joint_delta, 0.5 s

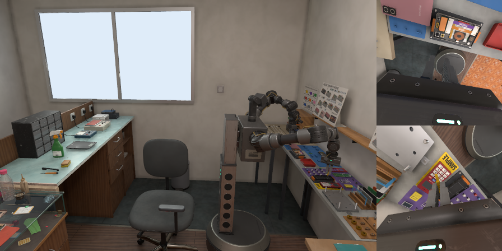R joints 122 41 -122 105 -69 21 95, 526 -312 966, 4 8 -100, -84 54 1, 6. L joints 131 40 -122 116 -73 26 -19, 471 299 1012, 0 0 -100, 0 -100 0, 22. Torso joints 662. Base. Camera -318 -1877 1754, -7 96 -29, 100 7 0

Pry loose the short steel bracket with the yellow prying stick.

R424492526338505431777495 B500500500
